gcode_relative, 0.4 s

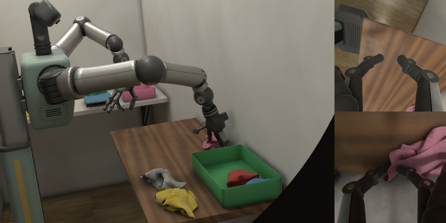R 681 -262 25, 31 0 -95, 1 100 0, 22, tips 0 -21 145, 23 99 132, 0 19 147, -23 102 129. L 401 238 117, -1 0 -100, 99 17 -1, 25, tips 0 22 145, 23 -102 129, 0 -20 146, -23 -100 131. Base. Camera -3 -1859 686, 27 92 -27, 95 -30 -9

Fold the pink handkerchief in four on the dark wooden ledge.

T1 G91 G1 X0.3 Y0.0 Z-2.5 A0.0 B0.0 C0.0 S24.3
T1 M100 (middle) 0.0 1.1 -0.1
T2 G91 G1 X0.0 Y0.0 Z0.0 A0.0 B0.0 C0.0 S24.4
